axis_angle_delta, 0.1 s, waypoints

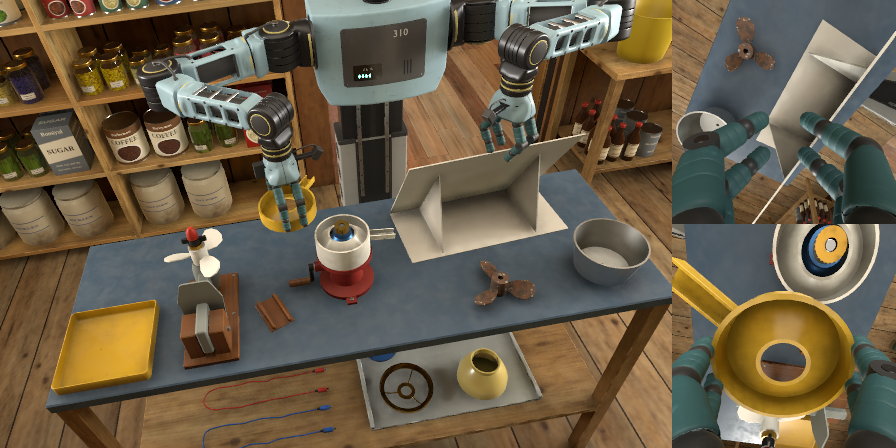R 377 -273 1063, -1 0 -100, 98 19 -1, 112, tips 19 -67 130, 19 65 131, -19 65 131, -19 -66 131. L 386 199 1133, 0 0 -100, -84 -54 0, 26, tips 19 21 131, 19 -21 131, -19 -21 131, -19 21 131. Base. Camera 1227 -234 1783, -73 5 -68, 14 99 -8

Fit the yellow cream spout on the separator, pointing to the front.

right position: 2.4 9.1 -2.1; rotation: 0.02 -0.03 1.00 25.2; gripper: 10.0; thumb: 0.0 1.3 0.4; index: 0.0 -2.4 0.5; middle: 0.0 -2.2 0.5; ring: 0.0 2.3 0.6
left position: -0.1 0.0 0.0; rotation: 0.50 0.83 0.24 0.9; gripper: 2.6; thumb: 0.0 0.0 0.0; index: 0.0 -0.1 0.0; middle: 0.0 0.0 0.0; ring: 0.0 0.0 0.0
base: 0.0 0.0 0.0
